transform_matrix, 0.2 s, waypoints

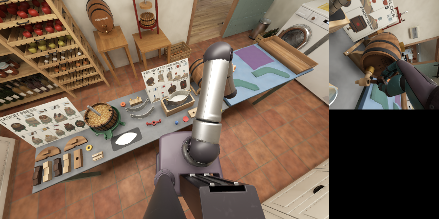R 559 -298 181, 31 -44 -85, 92 36 15, 8, tips 15 33 124, 23 57 126, 6 57 126, -10 42 58, -22 41 52. Base. Camera 5 151 911, 45 -1 -89, -2 -100 0
matrix: -0.241 0.921 0.306 0.559 0.823 0.361 -0.438 -0.298 -0.514 0.146 -0.845 0.181; gripper: 0.008; thumb: 0.015 0.033 0.124; index: 0.023 0.057 0.126; middle: 0.006 0.057 0.126; ring: -0.010 0.042 0.058; little: -0.022 0.041 0.052
base: 0.000 0.000 0.000

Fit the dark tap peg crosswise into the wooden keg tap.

matrix: -0.279 0.920 0.276 0.561 0.806 0.381 -0.454 -0.298 -0.523 0.096 -0.847 0.179; gripper: 0.000; thumb: 0.016 0.039 0.123; index: 0.023 0.054 0.125; middle: 0.006 0.054 0.125; little: -0.021 0.041 0.052
